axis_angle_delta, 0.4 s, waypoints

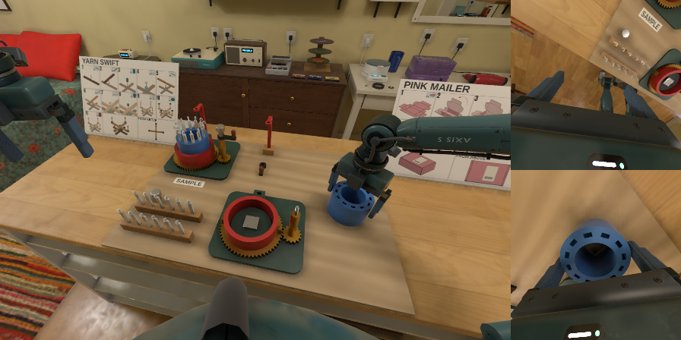R 450 -298 61, -1 -1 -100, -81 -59 1, 110. L 446 324 274, 0 0 -100, 0 -100 0, 110. Base. Head -6 43. Camera 112 -8 508, 73 -7 -68, -10 -100 0

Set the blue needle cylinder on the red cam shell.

right position: 0.0 0.0 0.0; gripper: 7.0
left position: 0.0 0.0 0.0
base: -0.1 0.0 0.0
head: 0.1 0.1
